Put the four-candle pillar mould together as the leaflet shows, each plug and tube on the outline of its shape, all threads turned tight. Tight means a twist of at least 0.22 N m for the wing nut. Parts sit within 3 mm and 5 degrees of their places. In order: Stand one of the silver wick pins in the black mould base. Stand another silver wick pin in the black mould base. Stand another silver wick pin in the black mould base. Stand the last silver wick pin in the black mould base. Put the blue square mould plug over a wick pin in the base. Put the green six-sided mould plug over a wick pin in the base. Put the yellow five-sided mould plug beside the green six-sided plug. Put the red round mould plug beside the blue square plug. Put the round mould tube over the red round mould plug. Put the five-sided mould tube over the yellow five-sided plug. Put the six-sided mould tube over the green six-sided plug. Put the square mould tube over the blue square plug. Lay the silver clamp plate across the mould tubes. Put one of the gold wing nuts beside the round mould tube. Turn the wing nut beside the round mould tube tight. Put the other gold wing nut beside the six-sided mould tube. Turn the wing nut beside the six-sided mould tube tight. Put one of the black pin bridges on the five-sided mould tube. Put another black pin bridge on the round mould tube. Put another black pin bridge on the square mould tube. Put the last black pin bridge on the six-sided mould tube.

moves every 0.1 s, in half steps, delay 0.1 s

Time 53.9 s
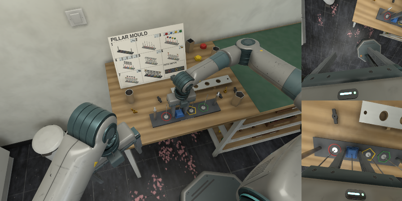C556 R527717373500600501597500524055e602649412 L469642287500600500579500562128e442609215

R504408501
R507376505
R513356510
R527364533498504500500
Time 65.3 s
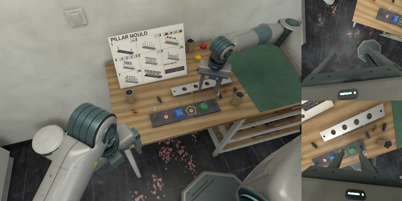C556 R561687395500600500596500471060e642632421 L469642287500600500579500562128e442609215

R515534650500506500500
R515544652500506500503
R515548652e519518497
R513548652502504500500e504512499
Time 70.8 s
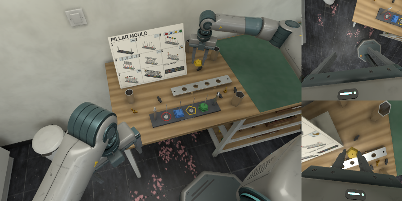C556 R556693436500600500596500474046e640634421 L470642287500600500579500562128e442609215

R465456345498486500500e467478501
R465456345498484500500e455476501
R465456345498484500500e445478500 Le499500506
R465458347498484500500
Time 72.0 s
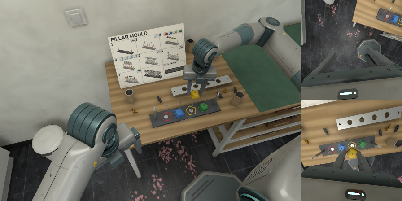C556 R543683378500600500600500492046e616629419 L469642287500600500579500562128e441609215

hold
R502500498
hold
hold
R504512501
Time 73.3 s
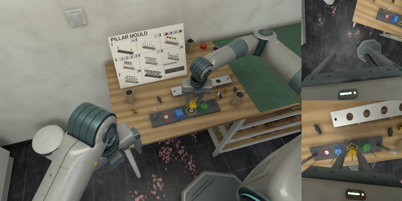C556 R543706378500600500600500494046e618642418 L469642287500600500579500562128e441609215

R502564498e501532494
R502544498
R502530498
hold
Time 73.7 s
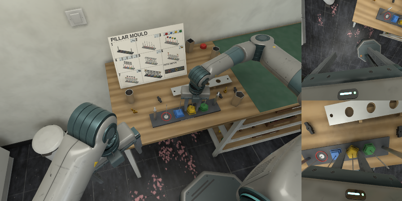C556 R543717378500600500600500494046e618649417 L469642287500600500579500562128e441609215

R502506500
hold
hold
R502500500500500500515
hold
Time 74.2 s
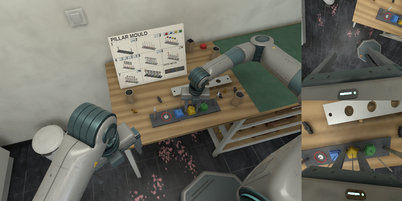C556 R543718378500600500600500494060e618649417 L469642287500600500579500562128e441609215

hold
hold
R502490498
R502474498
R502444500
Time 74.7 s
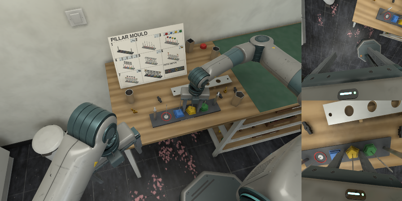C556 R543718378500600500600500494061e618649417 L469642287500600500579500562128e441609215

R504408503
R509388520502502500500
R518386551504502499500
R531410590508502499500
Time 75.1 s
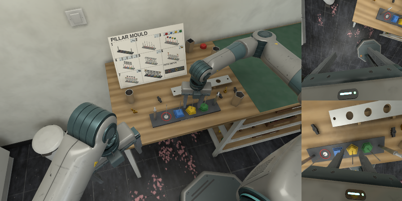C556 R543703379500600501600500493061e619639419 L469642287500600500579500562128e441609215

R540444623510502498500
R547476643512502498500
R549492653512502498500
R551498658514502498500
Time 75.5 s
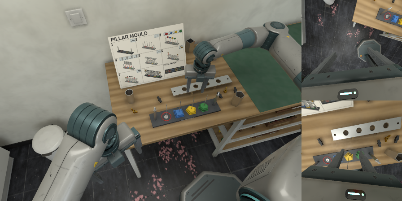C556 R548694396500600505600500492061e628634420 L470642287500600500579500562128e441609215

R551500658514502498500
R550500659514502498503
R552502660514502498500
R550500659516502498500e543492498
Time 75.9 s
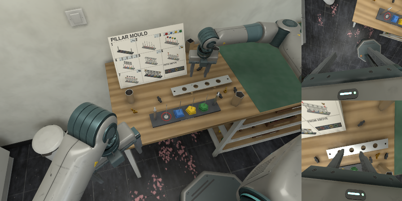C556 R556694425502599513600499491064e641633421 L470642287500600500579500562128e441609215

R551500658516502500500e533488499
R551500658516502498500
R551500658516502498500
R551500658516502498500
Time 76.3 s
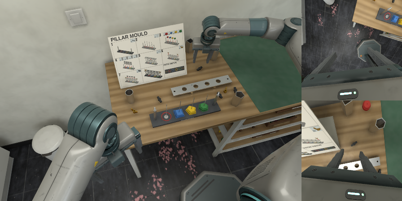C556 R564695452503598520599499490064e646631421 L470642287500600500579500562128e441609215

R549500657516502498500
R547506657516502498503
R547514655516502498500
R544532648514502498500
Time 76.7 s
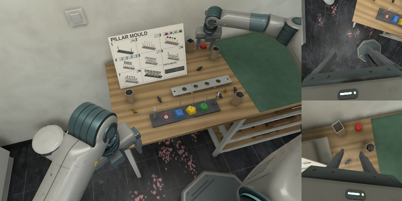C556 R572696478504596528599499488067e645632421 L470642287500600500579500562128e441609215

R542552636514502498500
R535566615512500500500 L502498498
R528568593512500500500
R522556568
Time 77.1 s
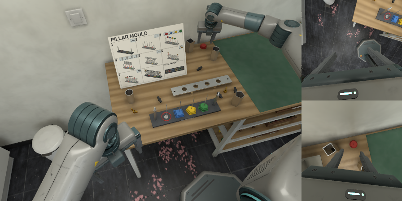C556 R578704500505594533599499488067e639636421 L470642287500600500579500562128e441609215

R515540547508500499500
R508524526
R502512512
hold
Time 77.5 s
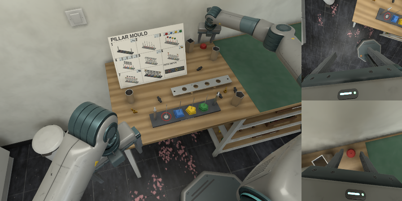C556 R581710507505593536599499488067e635639420 L470642287500600500579500562128e441609215

hold
R500498498
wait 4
R501496496
hold
hold
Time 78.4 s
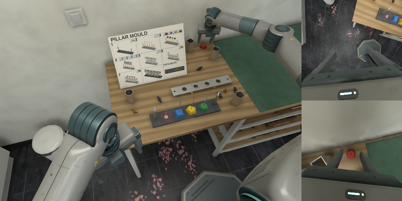C556 R581711508505593537599500488067e635639420 L470642287500600500579500562128e441609215

R500498498
hold
hold
R500508498
R502518500
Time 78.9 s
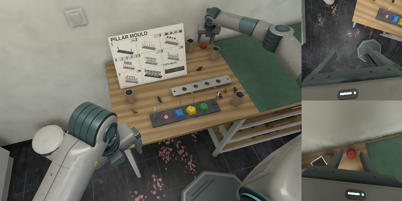C556 R580711508505593537599500487067e635639420 L470642287500600500579500562128e441609215

R502532500500500502500
R502540498
R500536498
R500528498
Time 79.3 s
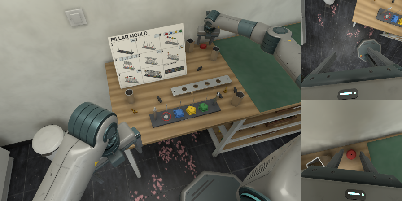C556 R581717508505593537599500487067e634642420 L470642287500600500579500562128e441609215

hold
R503506496
hold
hold
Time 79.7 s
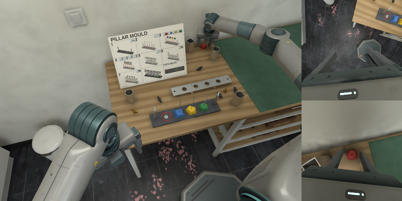C556 R580719508504593537599500488067e633643420 L470642287500600500579500562128e441609215

R502498498
R502498498500500500460
R500498498500500500460
R500498498500500500460
R500498498500500500460
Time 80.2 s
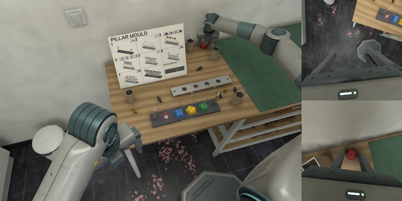C556 R580719508504593537599500488044e633644420 L470642287500600500579500562128e441609215

R502498498500500500490
R502498498500500500490
R502498498500500500490
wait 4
R499480492
R496460485
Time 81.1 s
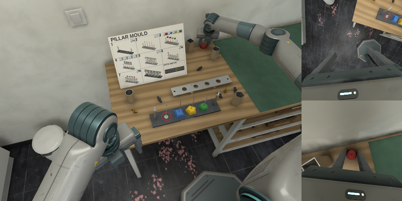C556 R580719508505593537599500488044e633644420 L470642287500600500579500562128e441609215

R485424467500498500500
R474396445500496500500
R460384421500494500500
R449388399498492500500
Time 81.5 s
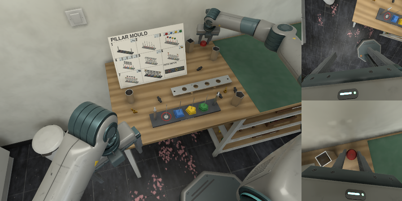C556 R577707503504593538599500489044e637639420 L470642287500600500579500562128e441609215

R438410377498490500500
R430434362498490500500
R427452353498490500500
R424462351498488500500
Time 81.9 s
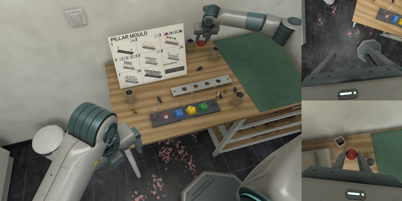C556 R567693483502592538600500494044e643631421 L470642287500600500579500562128e441609215

R422466348498488500500
R420472346498488500500
R420476346498488500500
R421482344498488500500
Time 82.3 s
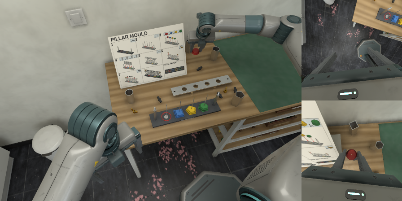C556 R553688456499592538600500502044e638629421 L470642287500600500579500562128e441609215

R420484346498488500500
R421486344498488500500
R420486346498488500500
R422488346498488500500
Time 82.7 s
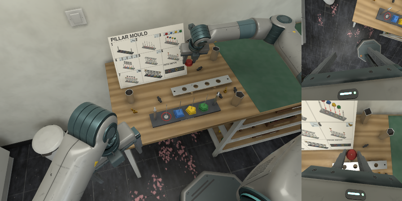C556 R540685431497593538600500508044e625628420 L470642287500600500579500562128e441609215

R422488346498488500500e394488482
R422486346498488500500e389464475
R422486346498488502500e382454466
R424488349498488500500e381458459
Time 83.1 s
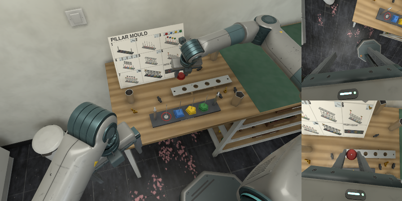C556 R528684409495593537599500514044e612625418 L470642287500600500579500562128e441608215

R426488351500488500500e376452449
R429488358500488500500e379458443
R438494375500490502500e395474445
R449500395498492502500e414492452
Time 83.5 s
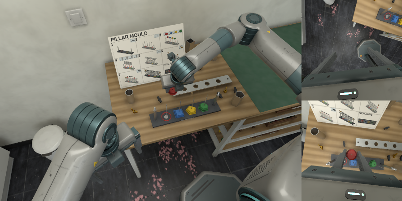C556 R516682384493593537598499521044e592617410 L469642287500600500579500562128e441608215

R463504426
R477504450498496500500
R490504472
hold
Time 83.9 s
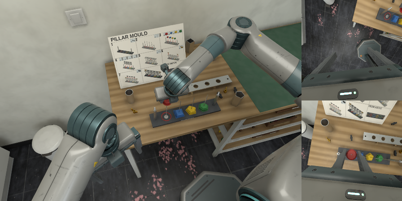C556 R509683372492593536597500524044e580616403 L469642287500600500579500562128e441608215

R501500494
hold
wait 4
R504498503
R506498503
